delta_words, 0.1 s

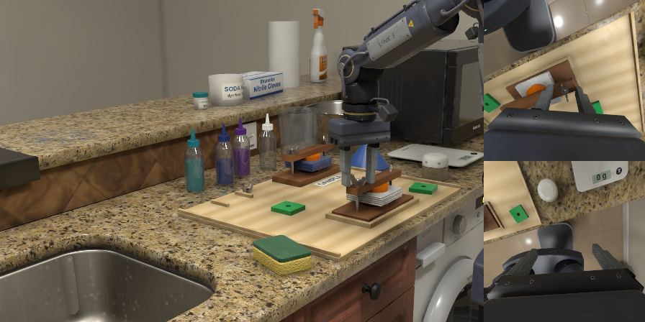R 584 222 1417, 0 100 0, 79 0 61, 110. L 223 340 1190, 0 100 0, -94 0 -34, 44. Base. Camera 1347, -1 24 97, 100 2 0

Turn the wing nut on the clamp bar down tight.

R right 0 tipaway 0 L right 0 tipaway 0 close 5 B500500500
